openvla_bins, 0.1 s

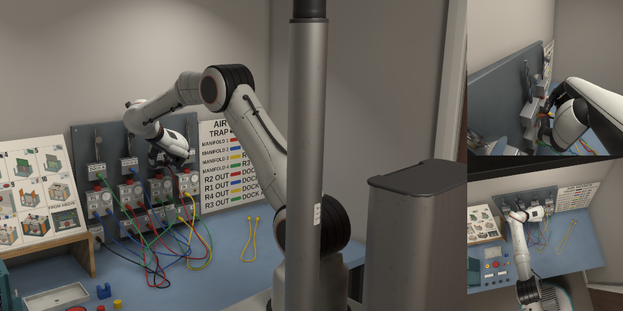R -237 36 1614, -28 70 65, 84 -15 52, 0, tips 22 53 154, 27 79 158, 9 64 89, -15 61 80, -32 60 72. Base. Camera 689, -1 -97 -25

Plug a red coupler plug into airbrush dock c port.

127 128 129 128 128 128 0 128 128 128 128 128 128 128 128 128 128 128 128 128 128 128 128 128 128
